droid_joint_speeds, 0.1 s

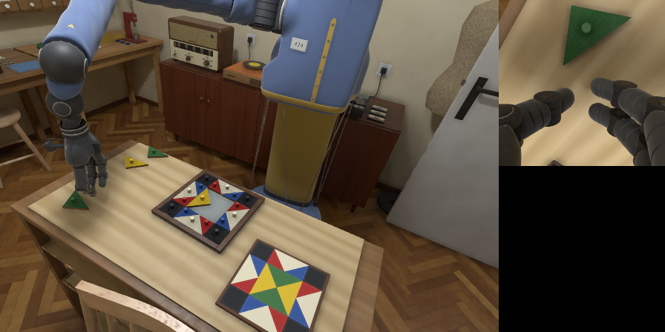R joints 105 43 -123 81 -69 14 -81, 870 -431 85, -1 1 -100, -88 -47 0, 16, tips 0 -20 177, 15 18 178, -15 19 179. Torso joints 687. Base. Camera 1279 177 663, -76 -25 -60, -38 92 9

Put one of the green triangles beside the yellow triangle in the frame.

[-0.13, -0.04, -0.03, -0.47, 0.04, 0.10, 0.04, 0.90, 0.000, 0.000, 0.000, 0.000, 0.000, 0.000, 0.000, 0.000, 0.000, 0.002, 0.000, 0.000, 0.00]
